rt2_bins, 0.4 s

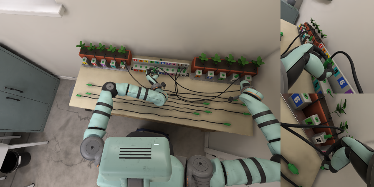R 537 -500 92, 3 -37 -93, 100 1 3, 0, tips 14 34 90, 16 41 91, 6 38 52. L 585 29 130, 97 -19 -14, -18 -98 5, 3, tips 15 -27 90, 16 -49 92, 6 -38 53. Base. Camera 195 -36 940, 25 15 -96, 18 -98 -10

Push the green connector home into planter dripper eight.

0 128 128 128 128 128 128 255 128 128 128 128 128 128 128 128 128 129 150 129 128 127 113 255 128 128 128 128 128 128 128 128 128 128 128 128
